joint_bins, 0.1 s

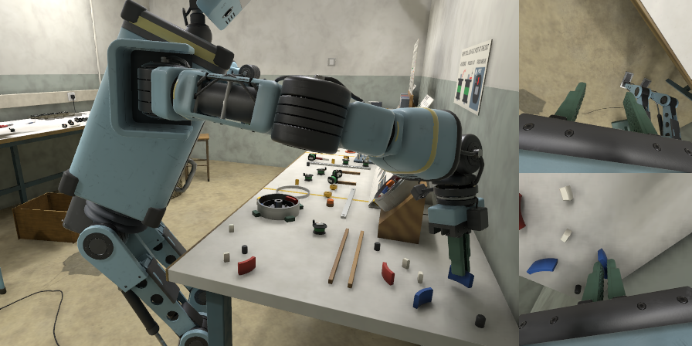R joints 112 49 -102 73 79 -74 -93, 605 -433 43, 11 -20 -97, 86 50 -1, 8. L joints 110 110 -79 136 -84 93 -146, 265 463 169, -1 0 -100, 12 -99 0, 58. Torso joints 416. Base. Camera 189 -965 385, 8 96 -28, 100 -8 0

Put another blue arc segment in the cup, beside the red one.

134 129 128 133 130 123 131 0 128 128 128 128 128 128 128 134 127 128 128 128
